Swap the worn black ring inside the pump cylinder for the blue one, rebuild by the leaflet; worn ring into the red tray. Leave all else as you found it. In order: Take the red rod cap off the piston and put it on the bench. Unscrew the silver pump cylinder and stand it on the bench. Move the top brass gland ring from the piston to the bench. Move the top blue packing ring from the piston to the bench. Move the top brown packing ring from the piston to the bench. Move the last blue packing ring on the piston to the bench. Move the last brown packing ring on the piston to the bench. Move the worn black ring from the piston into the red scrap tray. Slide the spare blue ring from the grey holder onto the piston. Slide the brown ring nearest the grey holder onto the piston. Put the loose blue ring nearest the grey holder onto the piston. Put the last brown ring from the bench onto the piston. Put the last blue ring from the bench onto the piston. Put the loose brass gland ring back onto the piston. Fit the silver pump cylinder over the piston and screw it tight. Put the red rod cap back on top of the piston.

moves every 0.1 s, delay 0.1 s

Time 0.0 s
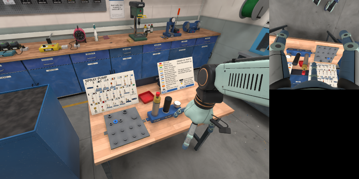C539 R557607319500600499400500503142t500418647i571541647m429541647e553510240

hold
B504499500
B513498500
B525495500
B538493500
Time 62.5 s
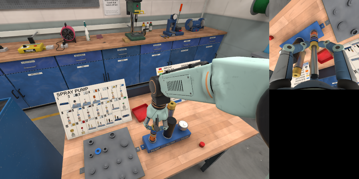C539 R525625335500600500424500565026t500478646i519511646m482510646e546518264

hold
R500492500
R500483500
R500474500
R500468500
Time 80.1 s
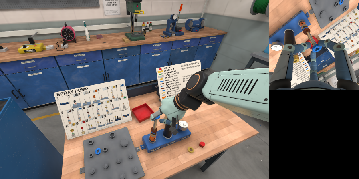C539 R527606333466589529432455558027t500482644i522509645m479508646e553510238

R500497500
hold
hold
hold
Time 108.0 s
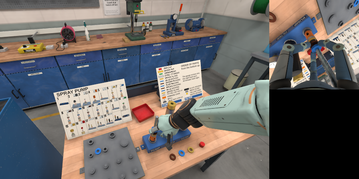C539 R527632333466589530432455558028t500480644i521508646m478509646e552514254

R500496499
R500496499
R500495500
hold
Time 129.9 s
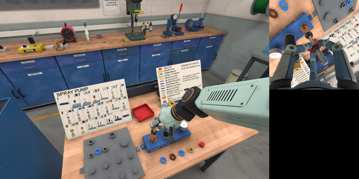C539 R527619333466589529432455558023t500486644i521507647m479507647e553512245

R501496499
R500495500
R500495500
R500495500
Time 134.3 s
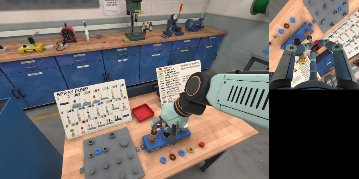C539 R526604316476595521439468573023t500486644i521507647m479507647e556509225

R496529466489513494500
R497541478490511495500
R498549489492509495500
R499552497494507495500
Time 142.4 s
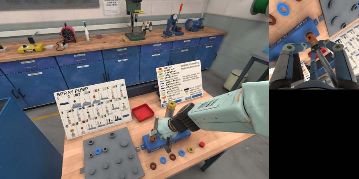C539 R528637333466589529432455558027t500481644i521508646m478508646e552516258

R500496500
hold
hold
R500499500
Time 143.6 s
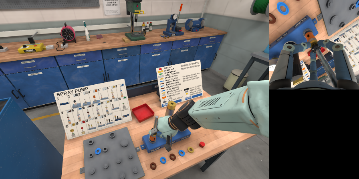C539 R527634333466589529432455558026t500481644i521508646m478508646e552515256

R500496500
R500496500
hold
hold
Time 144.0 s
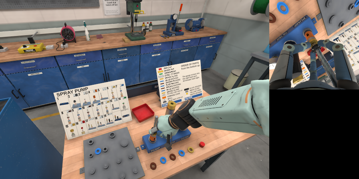C539 R527633333466589529432455558026t500481644i521508646m478508646e552515255

hold
R500497499
R500495499
R500494500
R500495500
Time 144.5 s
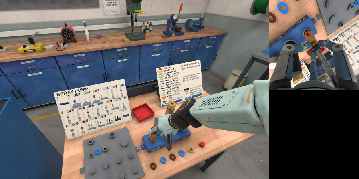C539 R527632333466589529432455558026t500481644i521508646m478508646e552514254

R501495500
R501495500
R500494500
R500494500
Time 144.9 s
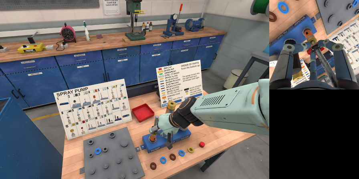C539 R527630333466589529432455558026t500481644i521508646m478508646e552514253

R500495500
R500495500
R500494500
R500494500
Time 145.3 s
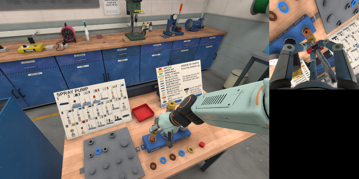C539 R527628333466589529432455558026t500481644i521508646m478508646e552513251

R500495499
R500495499
hold
hold
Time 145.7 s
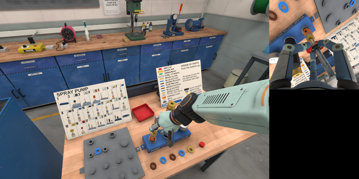C539 R527626333466589529432455558026t500481644i521508646m478508646e552513250

hold
R501497500
R501495500
R500494500
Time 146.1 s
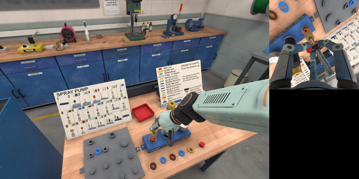C539 R527625333466589529432455558026t500481644i521508646m478508646e552513249

R500495500
R500495500
R500494500
R500494500
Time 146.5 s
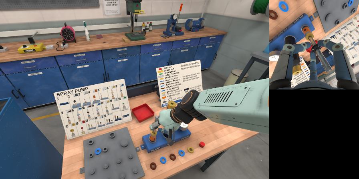C539 R527623333466589529432455558026t500481644i521508646m478508646e552512248

R500494500
R500494500
R500495499
R500495499
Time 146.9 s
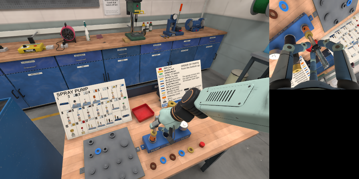C539 R527621333466589529432455558026t500481644i521508646m478508646e552512247

R500494500
R500494500
R500494500
R501495500
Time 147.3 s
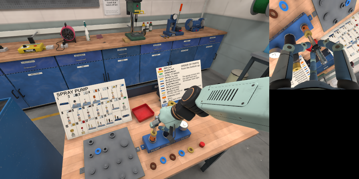C539 R527619333466589529432455558026t500481644i521508646m478508646e553512245

R501495500
R500494500
R500494499
R500494499
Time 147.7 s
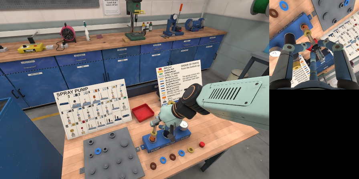C539 R527617333466589529432455558026t500481644i521508646m478508646e553511244

R500494500
R500494500
R500495500
R500495500
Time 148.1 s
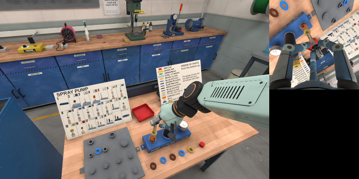C539 R527615333466589529432455558026t500481644i521508646m478508646e553511243

R500495500
R500494500
R500494500
R500495499
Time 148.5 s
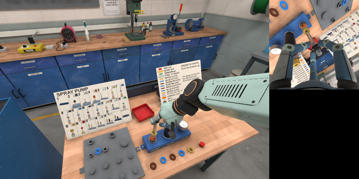C539 R527613333466589529432455558026t500481644i521508646m478508646e553511242

R500495499
R501494500
R501494500
R500494500
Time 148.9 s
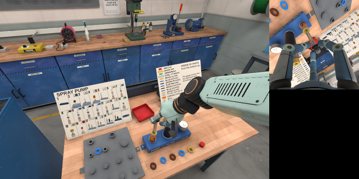C539 R527610333466589529432455558026t500481644i521508646m478508646e553511240

R500494500
R500494500
R500495500
R500495500
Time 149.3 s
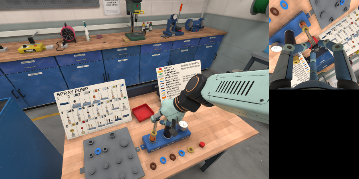C539 R527608333466589529432455558026t500481644i521508646m478508646e553510239

R500494499
R500494499
R500494500
R500495500
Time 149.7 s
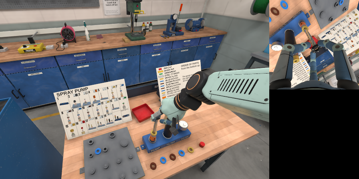C539 R527606333466589529432455558026t500481644i521508646m478508646e553510238

R500496500
hold
hold
hold
R500492500
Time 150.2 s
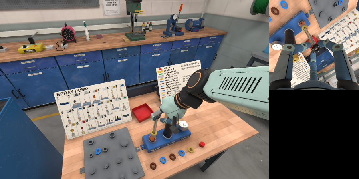C539 R527605333466589529432455558026t500481644i521508646m478508646e553510238

R500484501
R499478506500501499500
R497475514498501498500
R493483528495502496500
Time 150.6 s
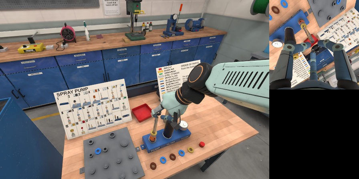C539 R527597335467590529432456559026t500481644i521508646m478508646e553510237

R490494542493503494500
R488499550492504493500
R488500552491505492500
R488501551492505492500
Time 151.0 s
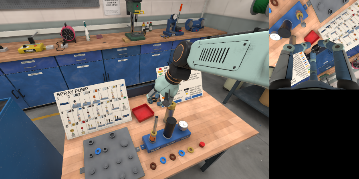C539 R522594356479596518432473568026t500481644i521508646m478508646e549517261

R487501552493504492500
R488501550493504492500
R489503546494504493500
R491507538495503494500
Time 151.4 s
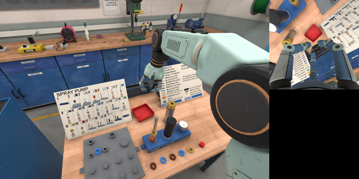C539 R518595375490599508433488573026t500481644i521508646m478508646e541536288

R493512527497502496500
R495515522498502497500
R496516520498502497500
R496529517498501497500
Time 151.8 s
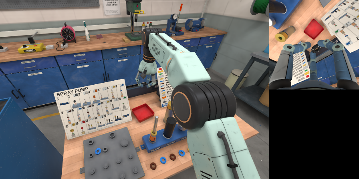C539 R516600387497600502435496576026t500481644i521508646m478508646e535558304

R496543513498501498500
R498549508
R500550504
R500550501
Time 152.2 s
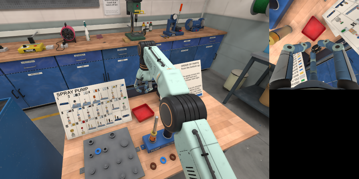C539 R515619391500600500436500577026t500481644i521508646m478508646e534565307

R500551500
R500551500
R500548500
R500536500
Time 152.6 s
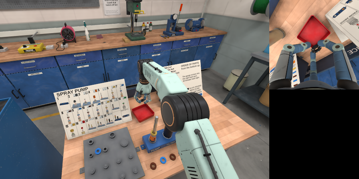C539 R515642391500600500436500577026t500481644i521508646m478508646e534567308

R500523500
R500511501
R500504500
R500501500
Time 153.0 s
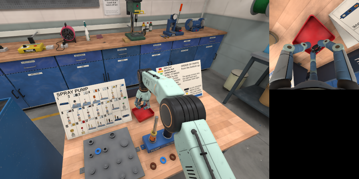C539 R515651391500600500437500577026t500481644i521508646m478508646e534569309

hold
hold
R500507500
R500514500
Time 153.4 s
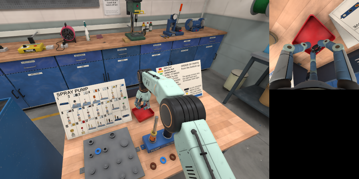C539 R515652392499600500437500577026t500481644i521508646m478508646e534569309

R499523500
R499527499
R499523499
R500515500
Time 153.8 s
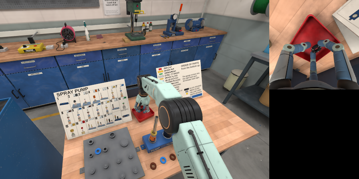C539 R514663391500600500437500577026t500481644i521508646m478508646e534573311

R500507500
hold
R500500500
hold
Ri491499497
Rt500497501i495501498m505501498
Rt500491502i502505500m499505500
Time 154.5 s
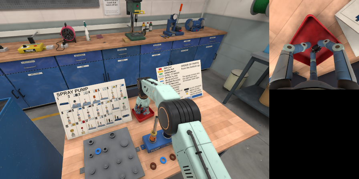C539 R514664391500600500437500577027t500481644i521508646m478508646e534574311

Rt500487502i507508500m494507500
Ri507508501m494507501
Rt500494501i506505501m494505501
Rm497502500
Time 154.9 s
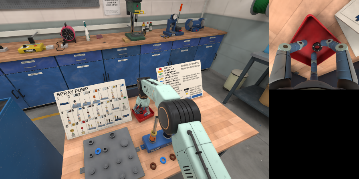C539 R514664391500600500437500577047t500468646i527516647m473516647e534574311

Ri501500500
hold
R500495500
R500489500
R500481500
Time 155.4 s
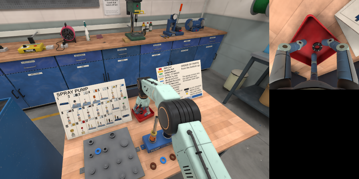C539 R514661391499600500437500577049t500468647i528516647m471516646e534573310

R500476500
R500480500
R500487500
R500494500
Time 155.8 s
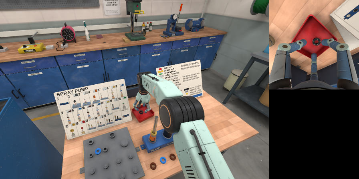C539 R514654391499600500437499577049t500468647i528516647m471516646e534569309

R500498500
hold
hold
hold
R500493500t500502499i497499499m502499500
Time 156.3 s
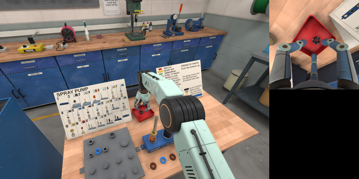C539 R514653391499600500437500577049t500468647i528516647m471516646e534569309

R500483500t500503499i497498499
R500470500t500502500i498499500m501500500
R500458500t500502500i498499500m502499500
R500451499t500499500i501500500m500500501
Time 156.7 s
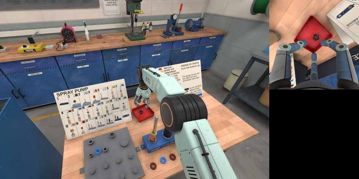C539 R514640391499600500436499577044t500470646i526515646m473516646e534565307

R500450499t500501500i498499500m503498500
R500449500t500500501i501500500m501500500
R499448499
R495450494
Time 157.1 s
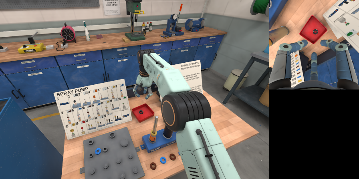C539 R514617391499600500436499577043t500470647i526515646m475515646e534564307

R490453488500501499500
R482460481
R475468473499502500500t500500499
R469479467499503500500
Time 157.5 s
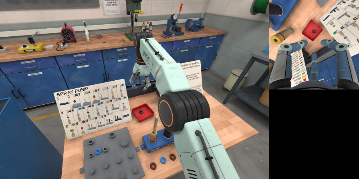C539 R507600383500600500438500578043t500470647i526515646m475515646e531556302

R467489464500503500500
R466496462500503500500
R465499461500503501500
R464500462499503501500
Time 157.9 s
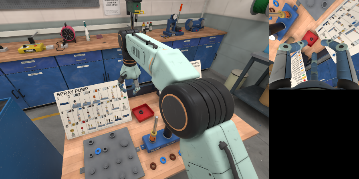C539 R490597365500600501442499582044t500470646i526515646m475515646e528539288

R465500463499503500500
R465502463500503500500
R466505462500503501500
R466512463499503501500
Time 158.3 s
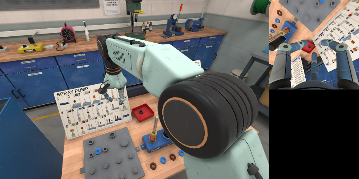C539 R475599348500600501446499584044t500470646i526515646m475515646e525532278

R468519466499503501500
R471527470500503500500
R474533472500503500500
R478539477499502501500
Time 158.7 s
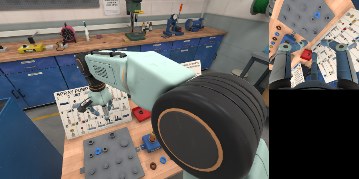C539 R462611335501600501450500587044t500470646i526515646m475515646e521530273

R481544480499502501500
R483546482
R484546483500501500500
R485545484500502501500
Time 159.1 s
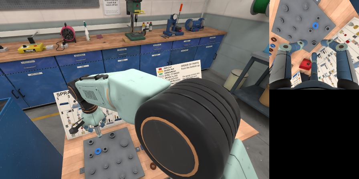C539 R455632327501600500452500588044t500470646i526515646m475515646e515533274

R486546485
R490547489500501500500
R494545494
R497534497
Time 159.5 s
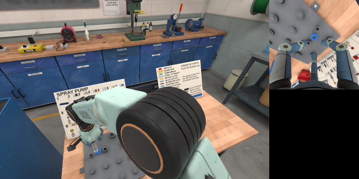C539 R451651323501600500454501589044t500470646i526515646m475515646e508540277

R500520499
R501509500
hold
hold
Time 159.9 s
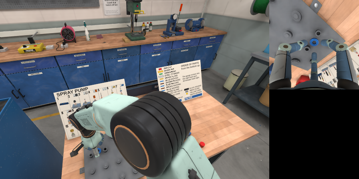C539 R451655323500600500454500589044t500470646i526515646m475515646e506542279

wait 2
R500504501
R501510502
R502515503
R502517502
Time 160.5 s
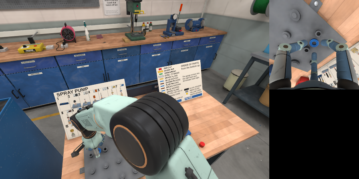C539 R452660324500600500454500589044t500470646i526515646m475515646e506544280

R501513501
R500509500
R500504501
hold
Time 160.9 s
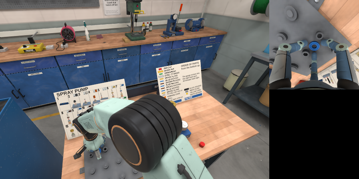C539 R452663324500600500454500589043t500470646i526515646m475515646e504546281

Rt500504500i496498500m504498500
hold
Rm504498500
Rt500504500i496498500m504497500
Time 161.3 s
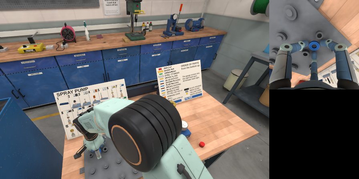C539 R452663324500600500454500589036t500474646i523513646m478513646e505546281

Rt500504500i496498500
Rm504497500
Rt500504500i496498500m504498500
Rt500504500i496498500m504498500
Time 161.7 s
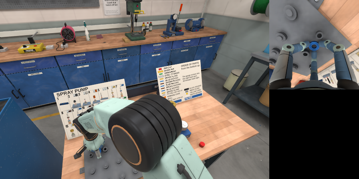C539 R452663324500600500454500589027t500478646i519511647m482510647e505546281

Rt500499500i501500500m504498500
Rt500502499i496498498m503498498
Rt500505498i493496497m507496497
R500499500m505497497
R500497500
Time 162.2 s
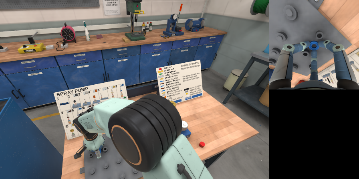C539 R452663324500600500454500589025t500479646i518511646m484509646e505546281

hold
Rt500503499i495497498m504497498
R500500500t500503499i495497498m505497498
R500499500t500504498i494496497m506496497
